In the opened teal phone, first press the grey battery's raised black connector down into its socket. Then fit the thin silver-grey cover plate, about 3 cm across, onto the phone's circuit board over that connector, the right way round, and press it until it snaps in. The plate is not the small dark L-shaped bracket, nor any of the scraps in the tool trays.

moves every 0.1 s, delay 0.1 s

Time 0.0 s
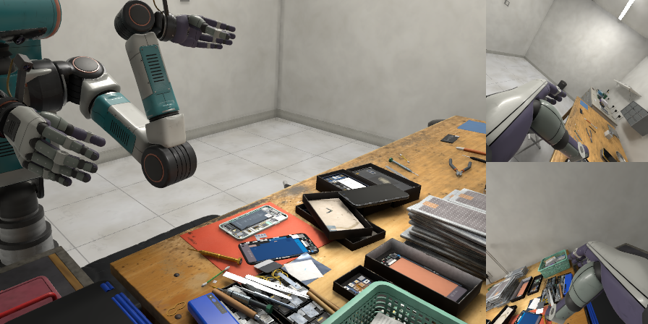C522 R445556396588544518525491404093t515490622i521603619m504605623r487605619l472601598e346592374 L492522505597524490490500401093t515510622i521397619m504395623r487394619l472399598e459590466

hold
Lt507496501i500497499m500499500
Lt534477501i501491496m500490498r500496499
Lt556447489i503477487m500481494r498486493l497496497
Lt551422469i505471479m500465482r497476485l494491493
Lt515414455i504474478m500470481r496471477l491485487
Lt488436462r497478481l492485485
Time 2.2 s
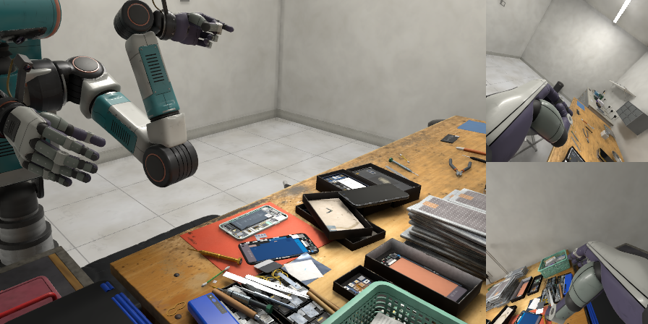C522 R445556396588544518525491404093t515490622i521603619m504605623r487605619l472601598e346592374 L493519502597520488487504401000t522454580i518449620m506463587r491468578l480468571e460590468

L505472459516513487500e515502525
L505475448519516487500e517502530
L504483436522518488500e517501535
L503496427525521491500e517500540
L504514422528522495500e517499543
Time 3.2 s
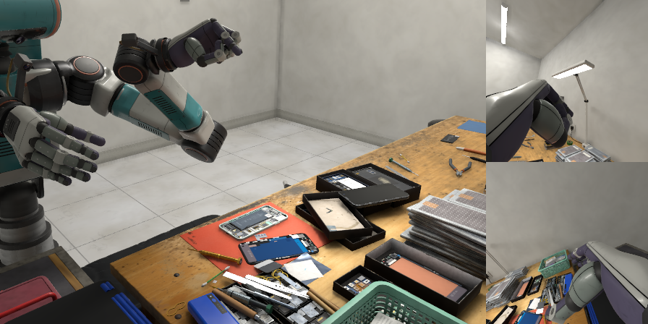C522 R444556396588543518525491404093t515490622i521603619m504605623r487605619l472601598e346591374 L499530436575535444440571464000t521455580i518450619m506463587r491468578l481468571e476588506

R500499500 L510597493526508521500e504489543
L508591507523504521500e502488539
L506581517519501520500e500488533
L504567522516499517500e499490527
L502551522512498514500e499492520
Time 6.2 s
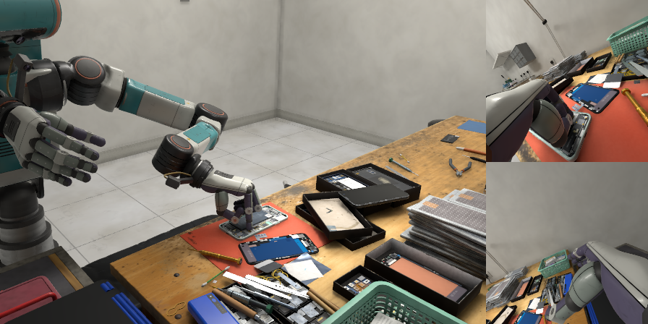C522 R445556396588544518525491404093t515490622i521603619m504605623r487605619l472601598e346592374 L505614438535591476407537504000t521455580i518450619m506463587r491468578l481468571e475587533

hold
L500505500500501501500
hold
hold
L500496500
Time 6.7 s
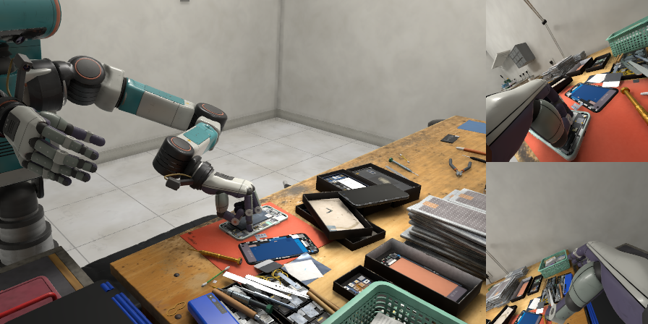C522 R444556396588543518525491404093t515490622i521603619m504605623r487605619l472601598e346592374 L505615438535590475407537505000t521455580i518450619m506463587r491468578l481468571e475587534

L500486500e504492498
L500472500
L499465500
L500471501
L500481501
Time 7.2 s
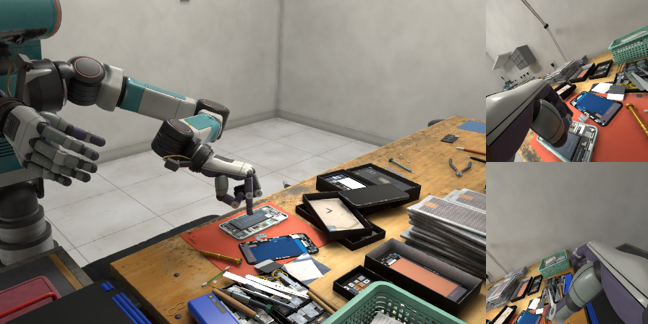C522 R445556396588544518525491404093t515490622i521603619m504605623r487605619l472601598e346592374 L505603438534591475407537505000t521455580i518450619m506463587r491468578l481468571e477583533

L500490500
hold
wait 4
Lt500500505i499492502
Lt497510527i497476504
Lt495534540i498458501
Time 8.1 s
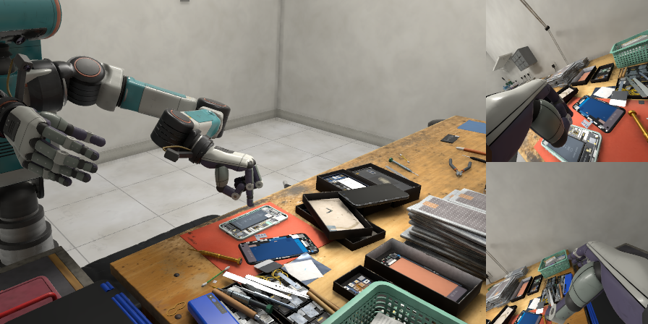C522 R445556396588544518525491404093t515490622i521603619m504605623r487605619l472601598e346592374 L505600438534591475407536505000t522454580i518448620m506463587r491468578l481468571e478582532

Lt494552534i499459498l501500500
hold
Li500485496
Lt499511500
Li500497499
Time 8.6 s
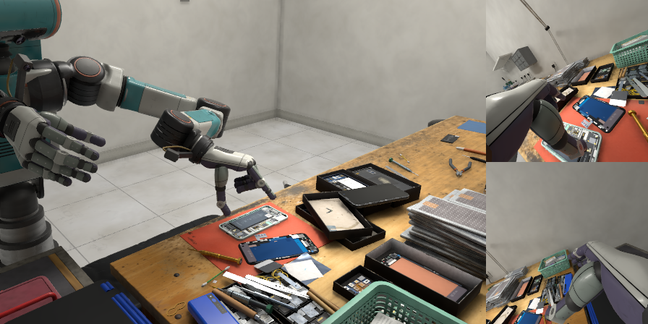C522 R445556396588544518525491404093t515490622i521603619m504605623r487605619l472601598e346592374 L505600438534591475407536505058t515505622i516400620m506463587r491468578l481468571e478582532

Lt500499500i500502501
L502498500502502500500t500493500i500506502
L506497500503505499500t501490500i500509503
L510497500505508498500t500490500i500510503
L513496499507511498500t500490499i500510502
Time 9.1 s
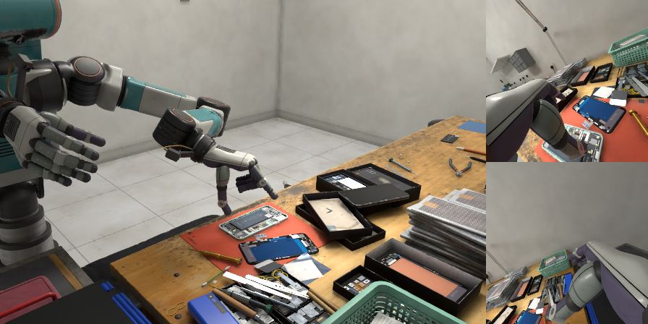C522 R445556396588544518525491404093t515490622i521603619m504605623r487605619l472601598e346592374 L506600438534591476407537509055t515503622i516402620m506463587r491468578l481468571e478581533

L515496498509513497500t500489500i500510502
L516495499509514497500t500490500i500511501
L516496499509515497500t500492500i500510501
L516495499509515497500t500494500i500510500
L516496498509514497500t500496500i499510500
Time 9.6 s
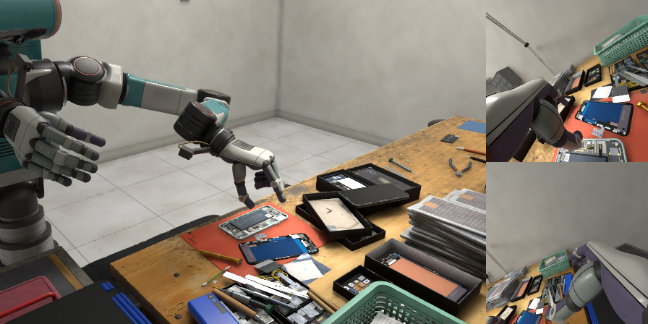C522 R445556396588544518525491404093t515490622i521603619m504605623r487605619l472601598e346592374 L514598437534593483415538537032t515488622i516419623m506464587r491468578l481468571e478575537

L516495499509514497500t500495500e502487503
L516496499509515497500t500494500i500507500
L516495499509515497500t500492500i500505500
L516497499509514497500t500493500
L516499498509514497500t500500499i500503500
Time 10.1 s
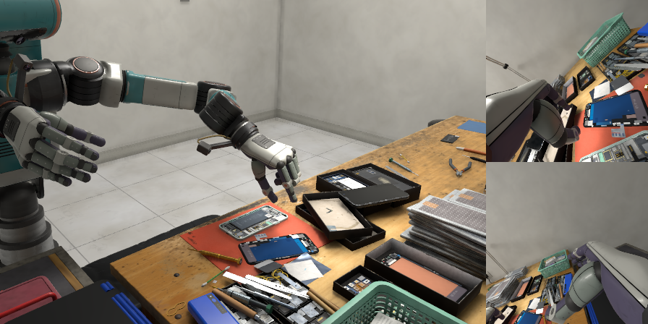C522 R445556396588544518525491404093t515490622i521603619m504605623r487605619l472601598e346592374 L523596437535593491432532565017t515479622i515431623m506464587r491468578l481468571e479570539

L516501499510515497500t501490497i502513498m500501498r500501498l501500498
L516501499510515497500t500499500i499500500m500501500r500501500l501499500
L516502499509514497500t500499500i500499500m500500501
L516503498509514497500t499501501i499493501
L516503498510515497500
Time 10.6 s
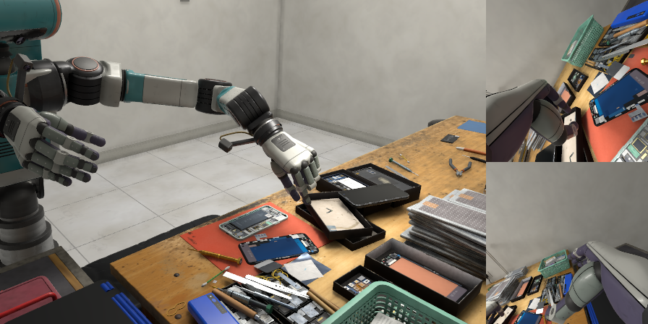C522 R445556396588544518525491404093t515490622i521603619m504605623r487605619l472601598e346592374 L533596436538592497454521586009t516473621i515436623m506464587r491469578l481468570e480568537

L516502499510515497500
L515503500509514497500t500499500
L515503499509514497500
L515503499509514497500
L513502499508512497500
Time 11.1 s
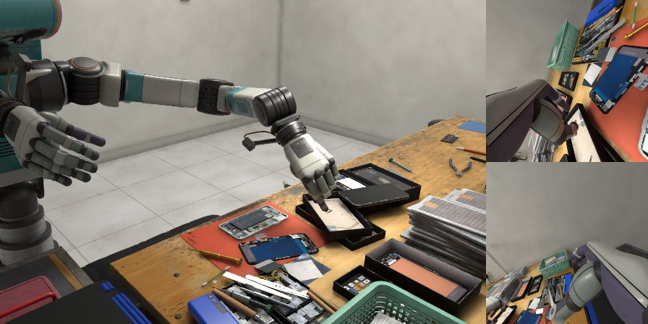C522 R445556396588544518525491404093t515490622i521603619m504605623r487605619l472601598e346592374 L542598436543590503481506598010t515473622i515432623m506464587r491469579l481467570e482567530

L510501499506509498500
L506501499504507499500
L503502500
L501503501501501499500
hold
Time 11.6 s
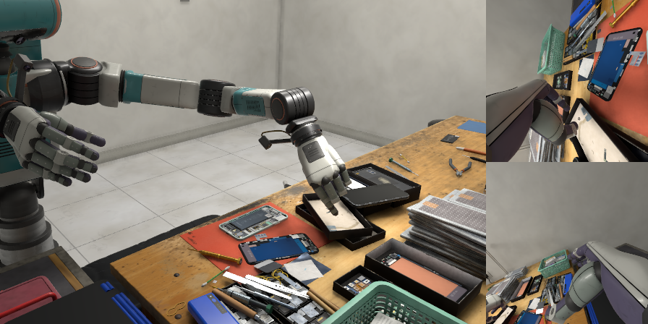C522 R445556396588544518525491404093t515490622i521603619m504605623r487605619l472601598e346592374 L547599435546589505496497600010t515473622i515432623m506464587r491469579l481467570e483566524

hold
L500500500
hold
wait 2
L501505498
L502511495
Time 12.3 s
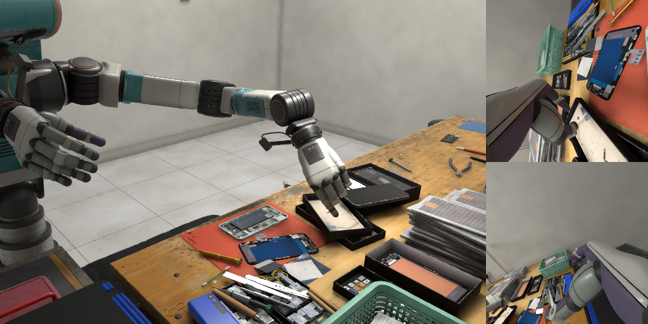C522 R445556396588544518525491404093t515490622i521603619m504605623r487605619l472601598e346592374 L547600435547588505497496600010t515473622i515432623m506464587r491469579l481467570e483566525

L502513495
L502511497
L501510499500499500500
L500509500
L500508500
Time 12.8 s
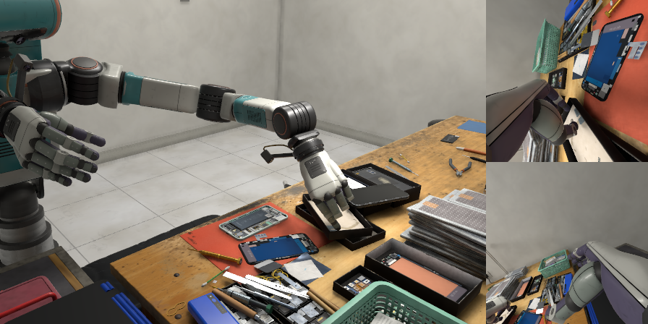C522 R445556396588544518525491404093t515490622i521603619m504605623r487605619l472601598e346592374 L548607433546588506496496600010t515473622i515432623m506464587r491469579l481467570e483569522

L500507500
L499504500
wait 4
L500500500
hold
hold
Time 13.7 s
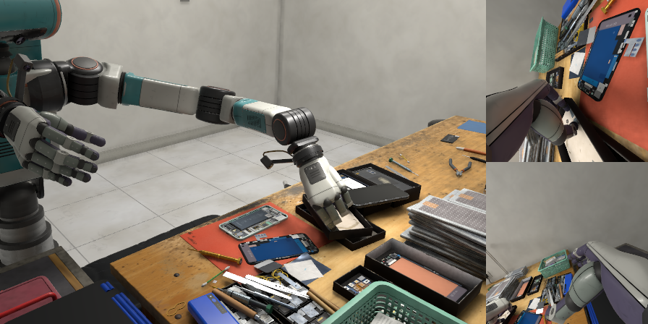C522 R445556396588544518525491404093t515490622i521603619m504605623r487605619l472601598e346592374 L548610433547588506496496600010t515473622i515432623m506464587r491469579l481467570e482570522

L500501500
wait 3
L499501501t500497500i501504499
L500502501t500496500i501506499
Lt500496500i500504499
Lt500496500i500501500
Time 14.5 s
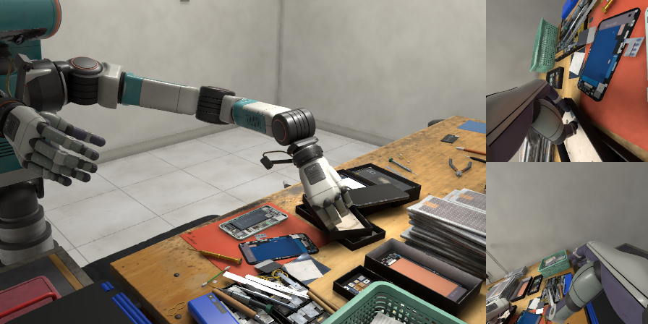C522 R444556396588544518525491404093t515490622i521603619m504605623r487605619l472601598e346592374 L548610433547588505496496600006t514470622i515435622m506464587r491469579l481467570e482570522

Lt501496500i500499500
Lt501496500
L500503500t501495500
Lt501495500
Lt501495500i500499501
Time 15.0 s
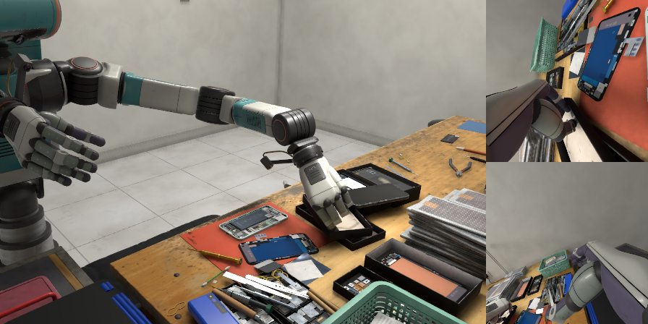C522 R444556396588544518525491404093t515490622i521603619m504605623r487605619l472601598e346592374 L548610433547588505496496600002t514466622i515435622m506464587r491469579l481467570e482570522

Lt501495500
L500502500t502497499i500497500m500500499l501500500
Lt502492497i500503499m500501496r500501497l501501498
Lt502491497i501505499m500502496r501501496l502501496
Lm500502496r501501496
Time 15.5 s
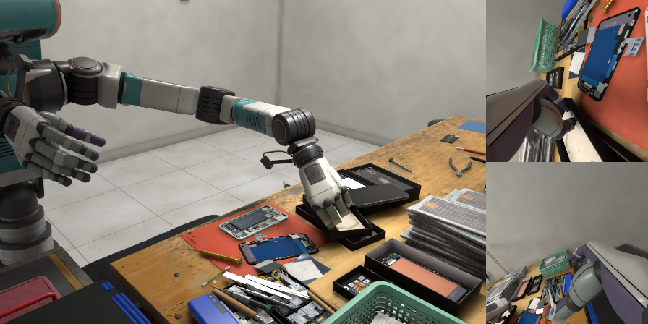C522 R444556396588544518525491404093t515490622i521603619m504605623r487605619l472601598e346592374 L548610433547588505496496600000t514463622i515433623m506464585r491469577l482468569e482570522

Lm500502496r500501496l502501496
Lm500502496r500501496l501501496
Lm500501496r500501496
Lm500501496r500501496l501500498
hold
L500501500m500501496r500500497l500499499
L500498500
L500492500
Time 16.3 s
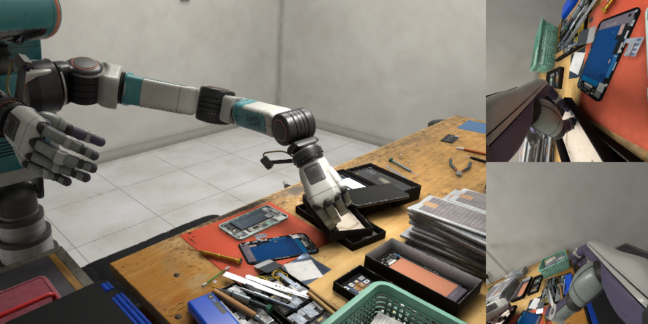C522 R444556396588544518525491404093t515490622i521603619m504605623r487605619l472601598e346592374 L548610433547588505496496600000t514463622i515433623m506467577r492471570l483469562e482570522

L499485500t501493498i500505500r500499498
L497479501500501500500t501494498m500500501l501500501
L495477501500503500500r499500500l501500502
L488481501500506500500m500499502
L479490502500511500500
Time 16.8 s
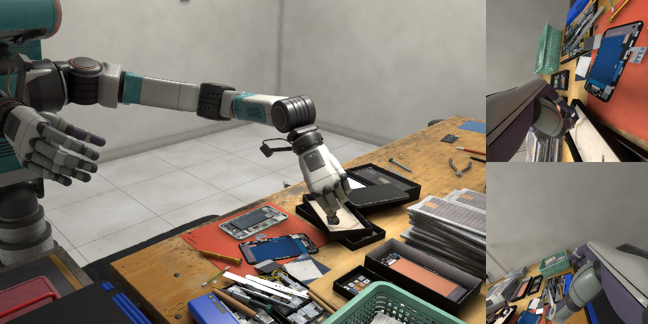C522 R445556396588544518525491404093t515490622i521603619m504605623r487605619l472601598e346592374 L547602433547588505498496600000t514462622i515433623m506467576r492470569l483469561e483568523

L471497503500515500500
L468500503500517500500
L467500504500518501500
L467499504500518501500
L467500503500518501500
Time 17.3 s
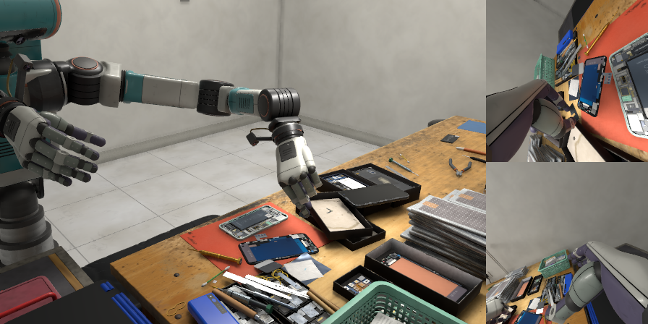C522 R445556396588544518525491404093t515490622i521603619m504605623r487605619l472601598e346592374 L532600434546588492525496597000t514462622i515433623m506466577r491471570l483469562e482567532

L467500503500518500500t501493498
L467500503500518500500i501506499m500500499r500500498
L467500504500518501500l501500500e498497509
L468501503500518501500r500500497
L471501503500516501500m500501499
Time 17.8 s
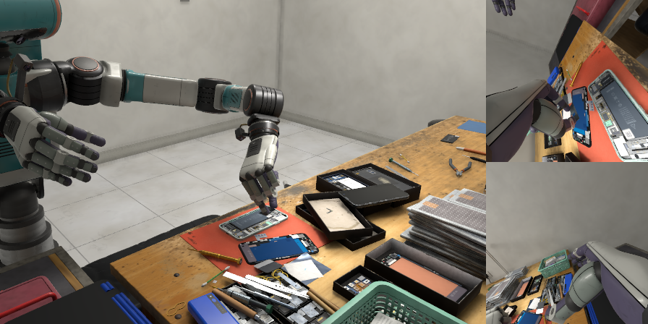C522 R445556396588544518525491404093t515490622i521603619m504605623r487605619l472601598e346592374 L513600435541588477557496582000t515462622i515433623m506466577r492471570l483469562e480567538

L477507502500512501500t501494498
L486516501500507500500i501505500r500500499
L493521501500504500500m500500501l500500502
L498520501
L500514500i500505499r500499500
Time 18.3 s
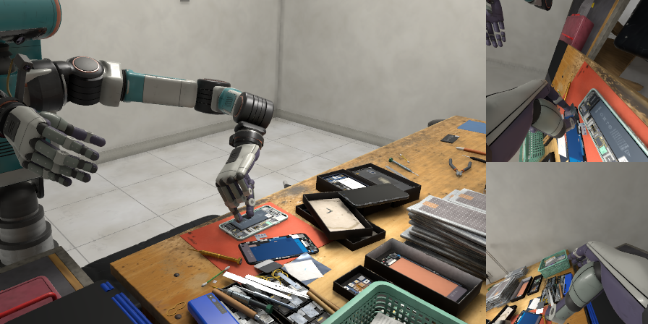C522 R445556396588544518525491404093t515490622i521603619m504605623r487605619l472601598e346592374 L503606436535588469572496569000t515462622i516433623m506467576r492471569l483469561e479569541

L500508500
L500504500
hold
hold
hold
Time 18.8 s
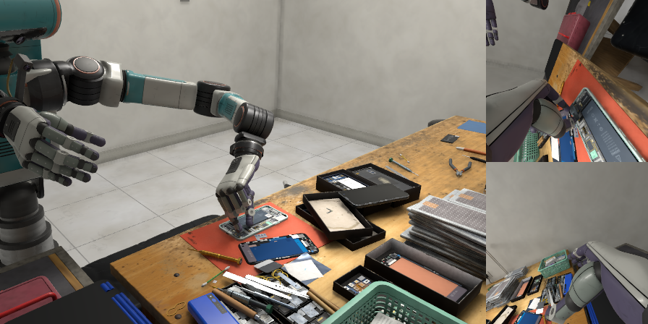C522 R445556396588544518525491404093t515490622i521603619m504605623r487605619l472601598e346592374 L503611436535588469572496569000t515462622i515433623m506467577r492470570l482469563e478571541

L500502501500499500500
L500504501501498501500
L500504501501498501500
L501503500
L500503501500499500500
L500503500
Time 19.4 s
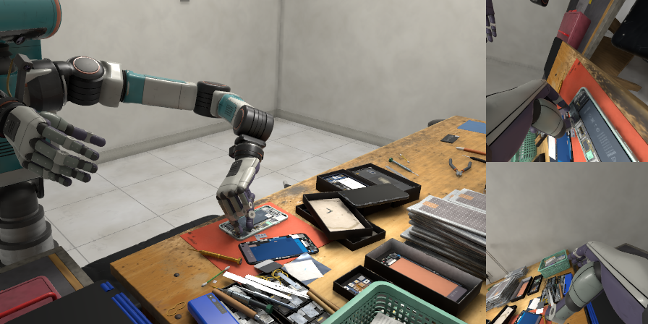C522 R445556396588544518525491404093t515490622i521603619m504605623r487605619l472601598e346592374 L503612436535589470570496571000t515462622i515433623m506467577r492470570l482469563e478571541

hold
L500502500
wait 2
Lt502493497i501506499
L500501501r500500498l501500500
L500500501m500500499l501500499
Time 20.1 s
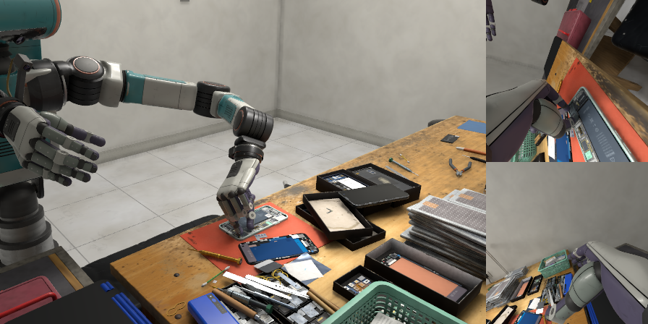C522 R445556396588544518525491404093t515490622i521603619m504605623r487605619l472601598e346592374 L503613436535589470570496571000t514462622i515433623m506467577r492470570l482469563e478571541

Lr500501497
hold
L499500500t501494498i501506499
Li501505499r499500500l501500501
L500500500t501495498m500500501l501499502
Lr499500501
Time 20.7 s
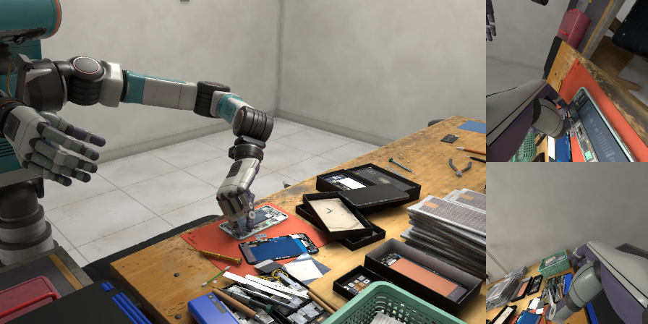C522 R445556396588544518525491404093t515490622i521603619m504605623r487605619l472601598e346592374 L503613436535589471570496571000t514462622i515432623m507467576r492471568l483469561e478571541

L500499500
L500499499
hold
L500499499
hold
hold
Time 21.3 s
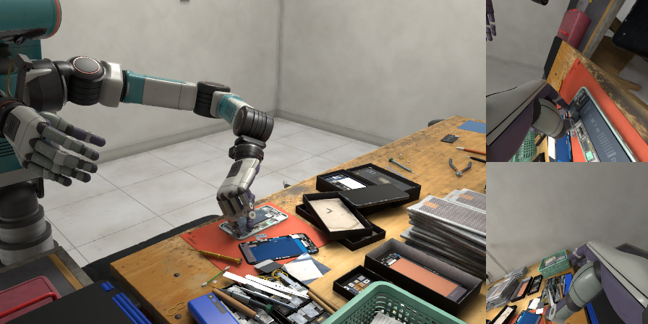C522 R445556396588544518525491404093t515490622i521603619m504605623r487605619l472601598e346592374 L503612436535589471570496571000t515462622i515432623m507466577r492471570l483469562e478571541

Lm500500501l501500501
Lt500498499i500504500m500499503r500499502l500500502
L500500500t500505500i500502500r500499503l500500505
Lt500510500i499500500m500499503r500499503l500499504
Lt500511500i500499500m500499503r500499503
Lt500507500m500499503r500499503l500499502
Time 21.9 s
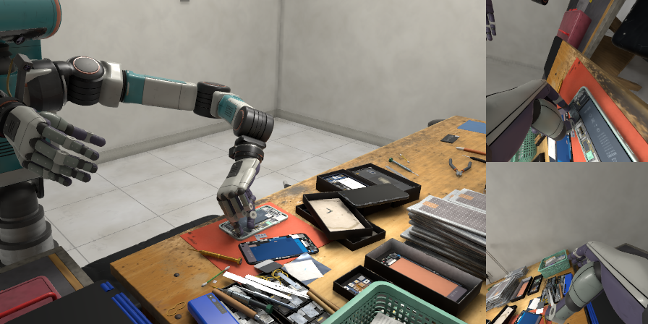C522 R445556396588544518525491404093t515490622i521603619m504605623r487605619l472601598e346592374 L503613436535589471570496571002t515466622i515433623m507466580r492470573l482469566e478571541

Lm500499503r500499503l500499502
Lm500499503l500499502
Lr500500502l500500503
Lm500499502
Lm500500502
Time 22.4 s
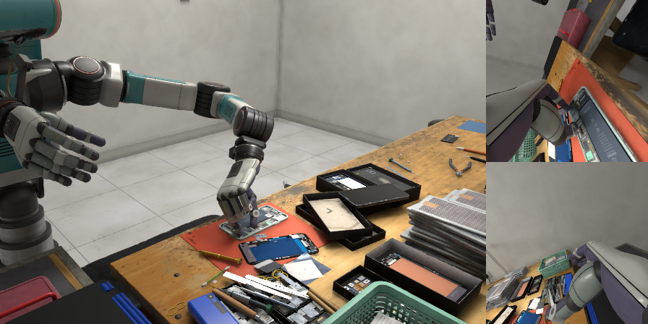C522 R445556396588544518525491404093t515490622i521603619m504605623r487605619l472601598e346592374 L503613436535589471570496571010t515473622i515432623m507464585r492468577l482468569e478571541

L500499500
L500498500
L499497500
L499497500
L500496500
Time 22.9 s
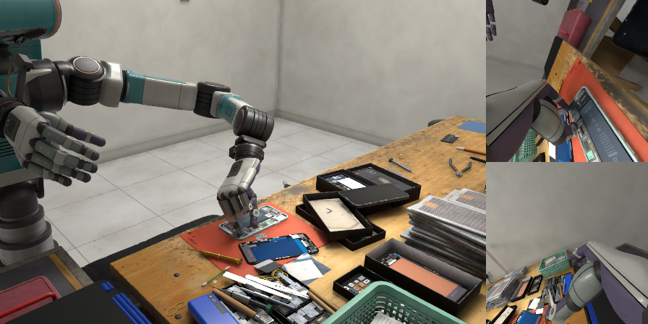C522 R445556396588544518525491404093t515490622i521603619m504605623r487605619l472601598e346592374 L503612436535589471570496571010t515473622i515432623m507464587r492469578l482468570e478571541

L500495500
L500491500500499501500
L500487500499497502500
L500490500498493505500
L499495501497489507500
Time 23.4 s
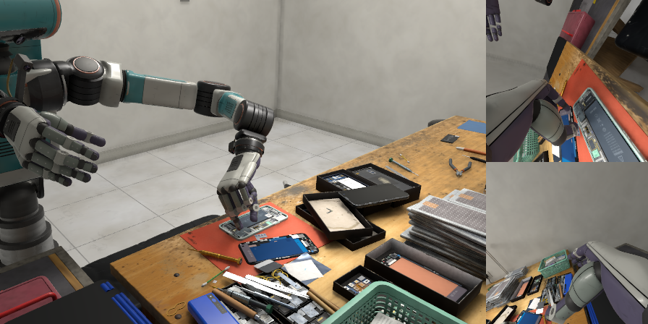C522 R445556396588544518525491404093t515490622i521603619m504605623r487605619l472601598e346592374 L503608436534589471568498573010t515473622i515432623m507464587r492469578l482468570e479570541

L500498501496487509500
L500498500496486510500
L499499500496485510500
L499499500496485510500
L500498500496485510500
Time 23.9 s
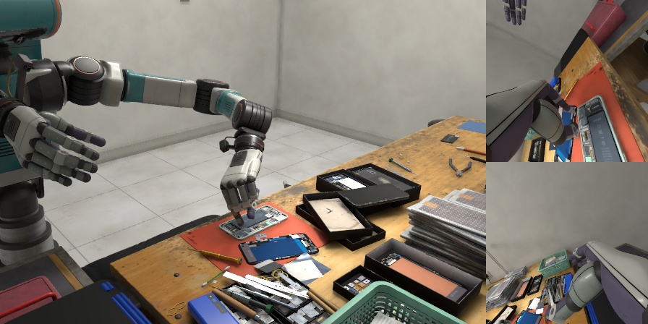C522 R445556396588544518525491404093t515490622i521603619m504605623r487605619l472601598e346592374 L503607436526593472547513587010t515473622i515432623m507464587r492469578l482468570e477569545

L500499500496485510500
L500499501495486510500
L499498501495486510500
L499498500496485510500
L500499500496485510500
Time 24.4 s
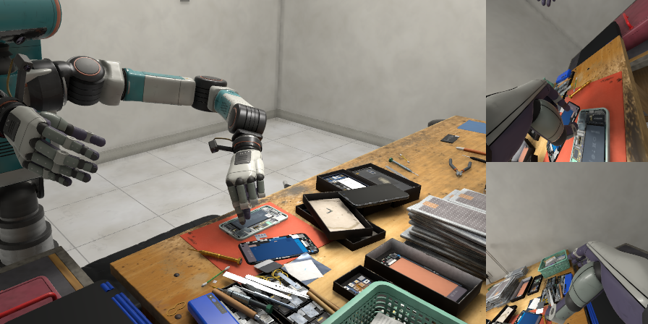C522 R445556396588544518525491404093t515490622i521603619m504605623r487605619l472601598e346592374 L502606436515594470518527595010t515473622i515432623m507464587r492469578l482468570e476568549

L500499501496486510500
L499499501496486510500
L499498501496485510500
L500498501496485510500
L499498500496487509500
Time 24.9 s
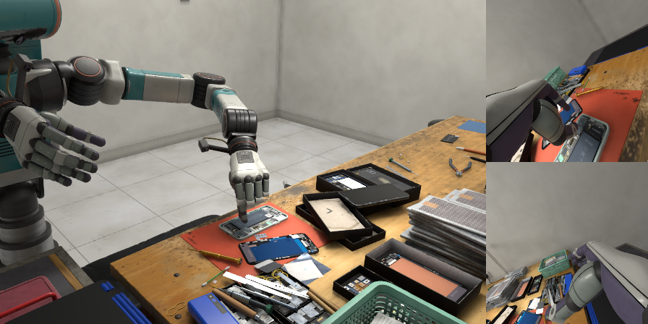C522 R445556396588544518525491404093t515490622i521603619m504605623r487605619l472601598e346592374 L502606436506594466485534593010t515473622i515432623m507464587r492469578l482468570e474567553

L499499500496488508500
L500499501497491506500
L500499501498495504500
L499499500499497502500
L499500500500499501500
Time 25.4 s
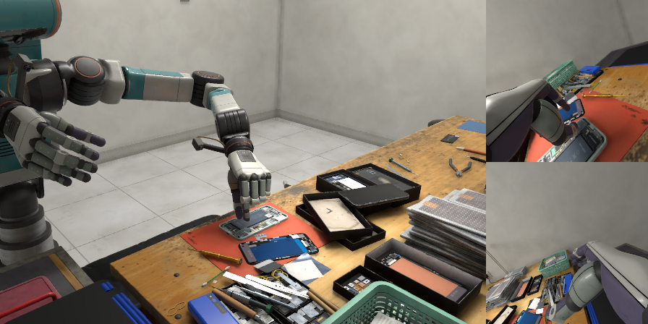C522 R445556396588544518525491404093t515490622i521603619m504605623r487605619l472601598e346592374 L502605436501592461463536586010t515473622i515432623m507464587r492469578l482468570e473566555

hold
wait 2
L500499500
Lt504498501i500495500m500499501
Lt527487499i500477499m499494514r499498504l500499502
Lt546468487i503449488m497452536r496477530l497494513
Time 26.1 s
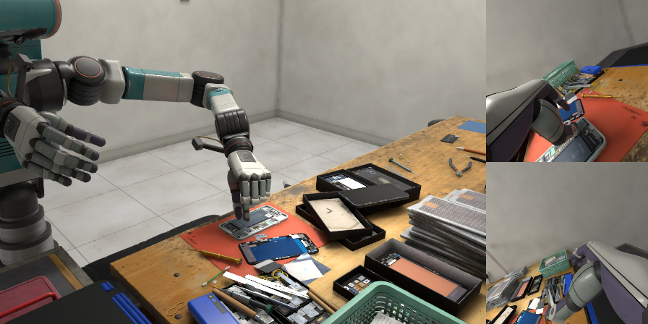C522 R445556396588544518525491404093t515490622i521603619m504605623r487605619l472601598e346592374 L501606436500592461462536585011t516473622i515431623m507464587r492469578l482468570e473567555

Lt546451471i506440475m496409524r492431538l486463532
Lt522442459i511453471m499400495r492404514l480427519
Lt494450462m501433476r495416486l482422495
Li506491490m502472480l489449481
Lt492490492i501501500m501493494r500486489l497481486
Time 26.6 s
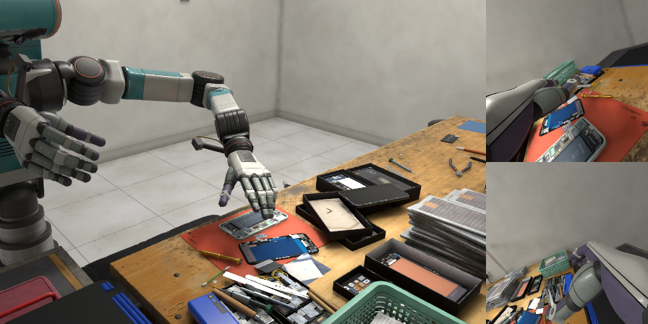C522 R445556396588544518525491404093t515490622i521603619m504605623r487605619l472601598e346592374 L501606436500592461462536585033t568409583i525362596m503360607r483376608l463401598e473567555

Lt497506505i494521518m500512510r500503503l499497497
Lt495521512i490551529m499563523r502538521l501513510
Lt484534512i493578522m500594504r505584510l509553517
Lt473543502i498568508m502588478r507592482l517576498
Lt473536496r507566462l517565480
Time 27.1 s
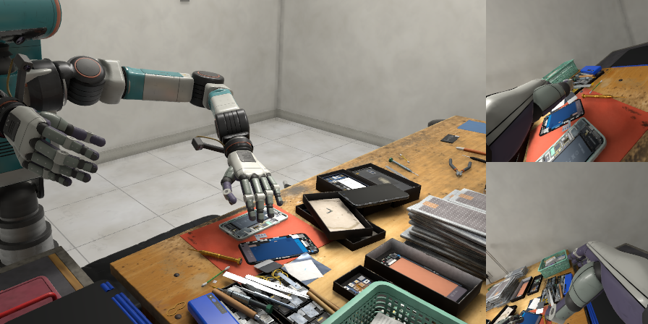C522 R445556396588544518525491404093t515490622i521603619m504605623r487605619l472601598e346592374 L501606436500592461462536585000t550416586i517409622m502411623r484402618l462400597e473567555

Lt482524494i501515497l516534472
Lt490512496m501506492l508509486
Lt494504497i500502499m501504493r501502494l502503493
L500503500t498502498m500503494r500501498l501501496
L499510501t499501498r500500498l501501498
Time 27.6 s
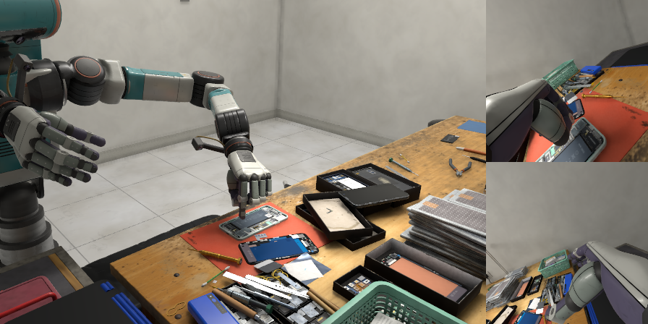C522 R445556396588544518525491404093t515490622i521603619m504605623r487605619l472601598e346592374 L501606436500592461462536585000t523454582i518449620m506462591r491468580l480467575e473567555

L499515501t498501499l501501498e500500500
L500514501m500500499
L500510501l500500498
L500508501
L500505500
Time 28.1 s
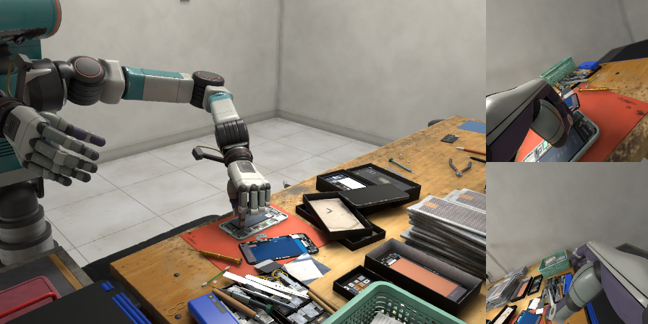C522 R445556396588544518525491404093t515490622i521603619m504605623r487605619l472601598e346591374 L501612436500592461462536585000t521455580i518450619m506464587r491468578l480468571e473567555

hold
hold
hold
L500500501
L500503500
L500506500
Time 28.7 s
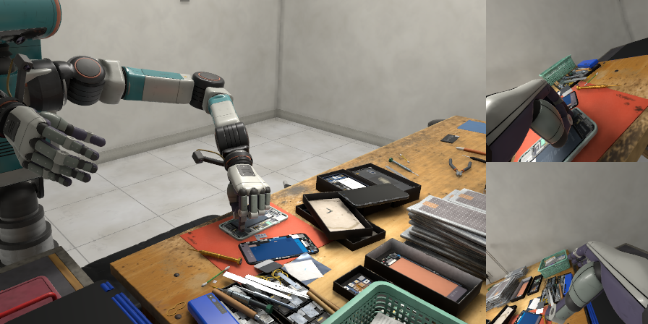C522 R445556396588544518525491404093t515490622i521603619m504605623r487605619l472601598e346591374 L501614436500592461462536585000t521455580i518450619m506464587r491468578l480468570e473568554

L500507500
L499509501i499496502
L499511501i500500501
Li500497501
L500511500i500501500
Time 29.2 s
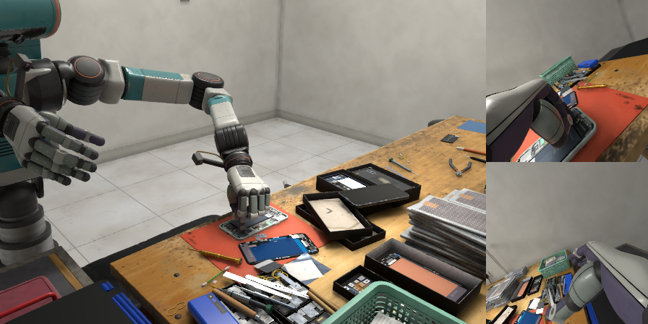C522 R444556396588543518525491404093t515490622i521603619m504605623r487605619l472601598e346591374 L501614436501592460462538585000t521455580i518450619m506464587r491468578l480468570e473568555

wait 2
L500513501
L499516501
L499518501
L499519501
L500519501
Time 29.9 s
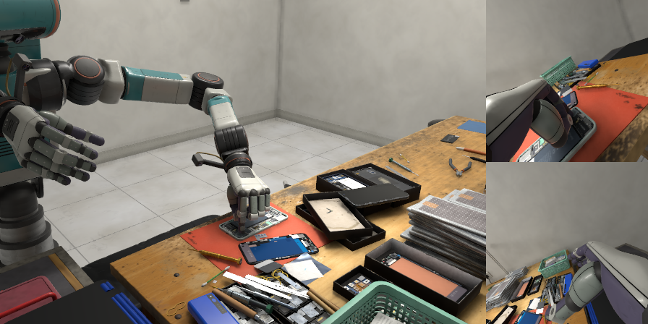C522 R444556396588543518525490404093t515490622i521603619m504605623r487605619l472601598e346592374 L501615436501591459463539584000t521455580i518451619m506464587r491468578l480468570e473569555

L499520501
hold
hold
L500505500
L500490500
L501469498
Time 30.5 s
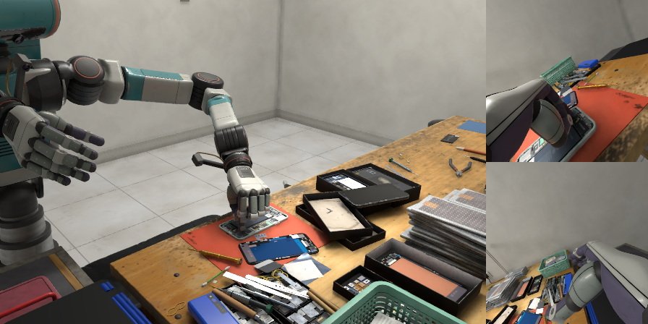C522 R444556396588544518525491404093t515490622i521603619m504605623r487605619l472601598e346592374 L501615436501592460462537585000t521455580i518450619m506464587r491468578l480468570e473568555

L499452499
L496455502
L494464504
L494475504
L494485504
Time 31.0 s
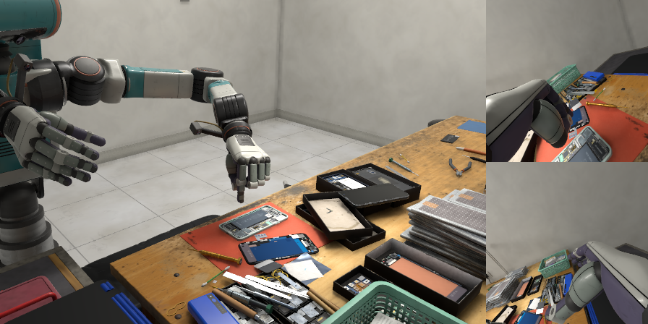C522 R445556396588544518525491404093t515490622i521603619m504605623r487605619l472601598e346591374 L500595437500592461462536585000t521455580i518450619m506464587r491468578l480468570e473563556

L496493503
hold
hold
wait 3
L500501500
hold
